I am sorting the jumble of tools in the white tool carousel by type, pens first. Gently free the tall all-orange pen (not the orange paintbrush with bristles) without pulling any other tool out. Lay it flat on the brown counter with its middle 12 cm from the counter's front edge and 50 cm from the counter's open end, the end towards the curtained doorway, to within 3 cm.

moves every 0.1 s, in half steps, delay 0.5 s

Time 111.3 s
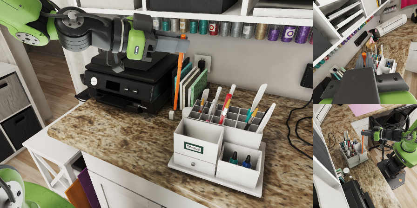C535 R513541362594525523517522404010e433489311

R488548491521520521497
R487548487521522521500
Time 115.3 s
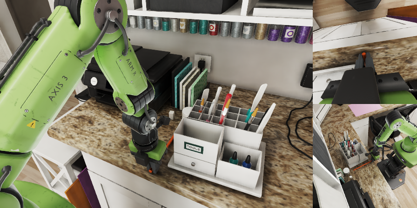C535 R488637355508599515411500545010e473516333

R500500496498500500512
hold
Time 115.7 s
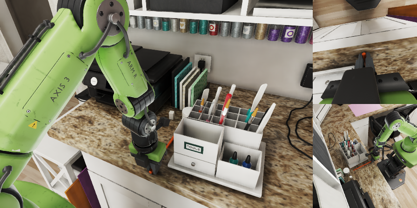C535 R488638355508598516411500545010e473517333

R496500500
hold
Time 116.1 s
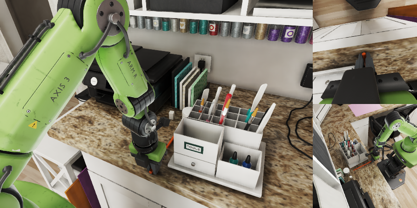C535 R489638355508598516411500545018e473517334

R496474498500500500514
R498448494
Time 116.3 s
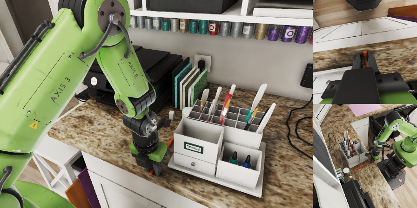C535 R489638355508599515411500545021e473517334

R498422490500500500510
R497406488
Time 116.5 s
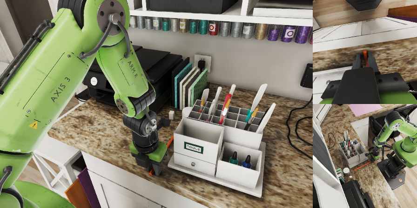C535 R489638355508599515411500545028e473517334

R496400490
R496410492
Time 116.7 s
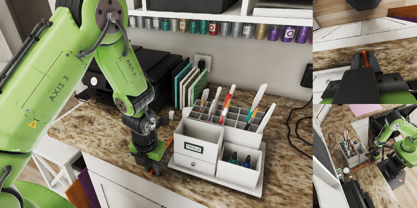C535 R488635355508599515411500545042e472515333

R498430494
R500456496
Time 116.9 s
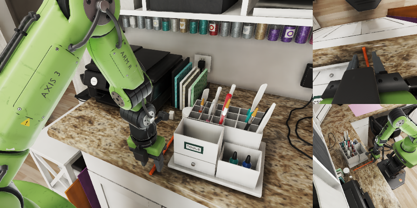C535 R488627354508599515411500545052e468508328

hold
hold
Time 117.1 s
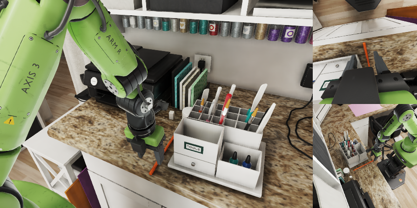C535 R487617353508598515411500545052e463501322

hold
hold
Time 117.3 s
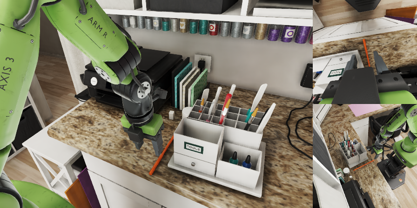C535 R487609353508598515411501545052e459497317

hold
hold
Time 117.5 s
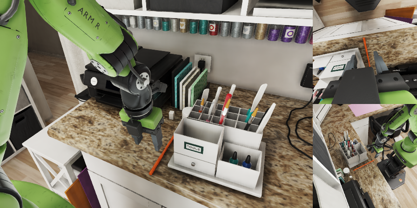C535 R487607353508599515411500545052e457496316

hold
hold
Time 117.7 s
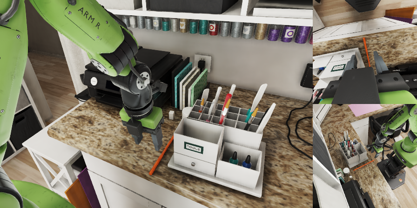C535 R487607353508599515411500545052e458496316

hold
hold
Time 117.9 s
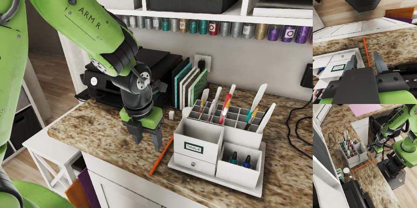C535 R487607353508599515411500545052e458496316

hold
hold
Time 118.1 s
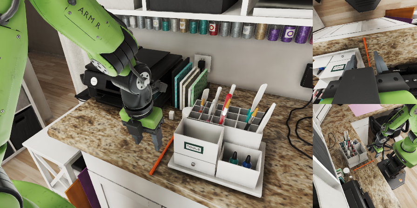C535 R487607353508599515411500545052e458496316

hold
hold
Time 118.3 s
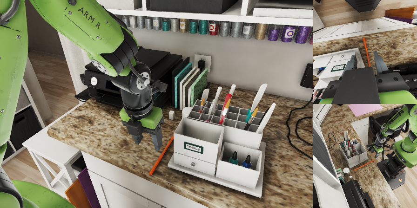C535 R487607353508599515411500545052e458496316

hold
hold
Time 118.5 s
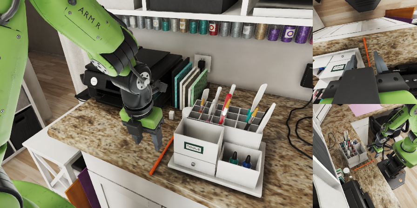C535 R487607353508599515411500545052e458496316

done
